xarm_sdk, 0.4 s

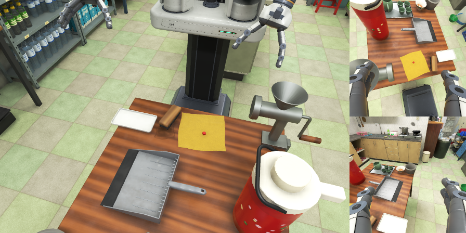R 639 -304 1187, 87 20 -45, 25 -97 4, 126, tips 0 -75 146, 12 74 147, -12 74 147. L 549 242 1121, 47 -23 -85, -24 -96 13, 126, tips 0 75 145, 12 -74 147, -12 -74 147. Camera 1243 161 1526, -65 -18 -74, -28 96 1
right.set_servo_cartesian([638.6, -304.3, 1187.4, 174.4, -63.2, 19.5])
right.set_gripper_position(850)
right.move_thumb(0.0, -74.9, 145.6)
right.move_index(11.5, 73.6, 146.7)
right.move_middle(-11.5, 73.6, 146.7)
left.set_servo_cartesian([548.7, 241.7, 1121.2, 171.6, -30.7, -9.9])
left.set_gripper_position(850)
left.move_thumb(0.0, 75.2, 145.4)
left.move_index(11.5, -74.1, 146.5)
left.move_middle(-11.5, -74.1, 146.5)

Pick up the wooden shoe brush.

right.set_servo_cartesian([658.2, -286.2, 1157.8, 180.0, -68.4, 14.4])
right.set_gripper_position(730)
right.move_thumb(0.0, -62.7, 145.7)
right.move_index(11.5, 61.4, 146.8)
right.move_middle(-11.5, 61.4, 146.8)
left.set_servo_cartesian([548.6, 241.8, 1121.6, 171.6, -30.7, -9.9])
